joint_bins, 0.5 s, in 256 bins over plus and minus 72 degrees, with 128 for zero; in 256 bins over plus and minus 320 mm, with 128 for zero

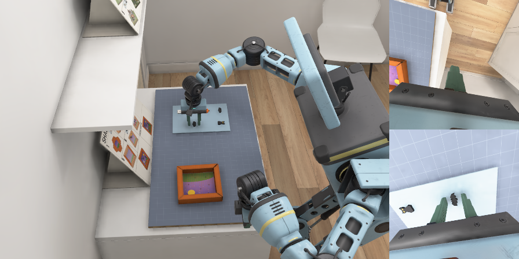R joints 127 50 -113 84 -82 76 -58, 567 -352 33, 0 0 -100, 100 0 0, 34. L joints 119 58 -81 124 97 -99 67, 412 255 134, 1 0 -100, 0 100 0, 0. Torso joints 406. Base. Camera 580 979 1279, -1 -72 -70, -100 3 -2

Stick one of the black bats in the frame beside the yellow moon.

128 128 128 128 128 128 128 25 128 128 128 128 128 128 128 0 128 128 128 128
